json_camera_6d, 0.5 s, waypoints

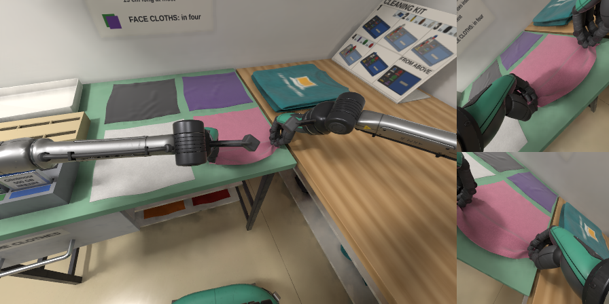R 148 -24 552, -13 64 76, -35 -74 57, 0, tips 16 49 120, 21 60 125, 3 56 124, -12 52 122, -27 54 109. L -43 17 512, 2 59 81, 1 81 -59, 1, tips 17 -45 119, 20 -58 123, 4 -63 123, -12 -64 121, -28 -65 109. Base. Head -10 38. Camera 1217, 4 -64 -77
{"right": {"position": [0.148, -0.024, 0.552], "rotation": [-0.929, 0.190, -0.317, -0.347, -0.743, 0.572], "gripper": 0.000, "thumb": [0.016, 0.049, 0.120], "index": [0.021, 0.060, 0.125], "middle": [0.003, 0.056, 0.124], "ring": [-0.012, 0.052, 0.122], "little": [-0.027, 0.054, 0.109]}, "left": {"position": [-0.043, 0.017, 0.512], "rotation": [1.000, -0.022, -0.012, 0.011, 0.806, -0.591], "gripper": 0.001, "thumb": [0.017, -0.045, 0.119], "index": [0.020, -0.058, 0.123], "middle": [0.004, -0.063, 0.123], "ring": [-0.012, -0.064, 0.121], "little": [-0.028, -0.065, 0.109]}, "base": [0.000, 0.000, 0.000], "head": [-0.174, 0.665]}

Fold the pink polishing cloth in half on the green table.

{"right": {"position": [0.148, -0.024, 0.553], "rotation": [-0.929, 0.190, -0.317, -0.347, -0.744, 0.572], "gripper": 0.000, "thumb": [0.018, 0.066, 0.111], "index": [0.020, 0.042, 0.118], "middle": [0.004, 0.049, 0.121], "ring": [-0.012, 0.052, 0.122], "little": [-0.027, 0.054, 0.109]}, "left": {"position": [-0.043, 0.012, 0.515], "rotation": [1.000, -0.015, -0.007, 0.008, 0.828, -0.561], "gripper": 0.000, "thumb": [0.018, -0.058, 0.114], "index": [0.020, -0.047, 0.120], "middle": [0.004, -0.054, 0.122], "ring": [-0.012, -0.057, 0.121], "little": [-0.028, -0.059, 0.109]}, "base": [0.000, 0.000, 0.000], "head": [-0.176, 0.665]}
